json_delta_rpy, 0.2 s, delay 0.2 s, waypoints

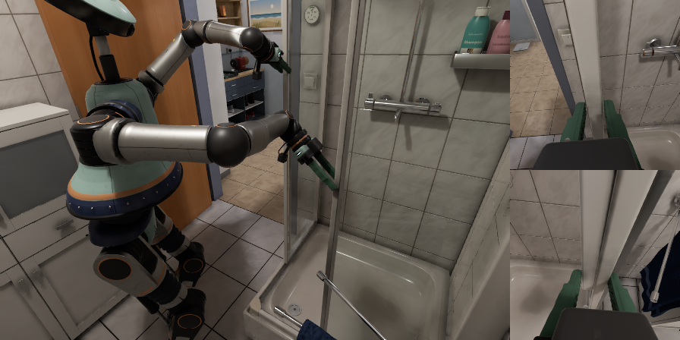R 617 -241 1003, 52 -53 -67, -71 -71 1, 33. L 588 177 1251, 61 61 -51, 71 -70 1, 22. Camera 303 -842 1408, 13 87 -48, 98 -18 -6

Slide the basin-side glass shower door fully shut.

{"right": {"position": {"x": -6.2, "y": 5.1, "z": 0.0}, "rotation": {"roll": 0.6, "pitch": -0.5, "yaw": 0.1}, "grip": 0.00}, "left": {"position": {"x": -2.0, "y": -1.7, "z": 0.6}, "rotation": {"roll": -0.4, "pitch": -0.7, "yaw": -1.0}, "grip": 0.45}}
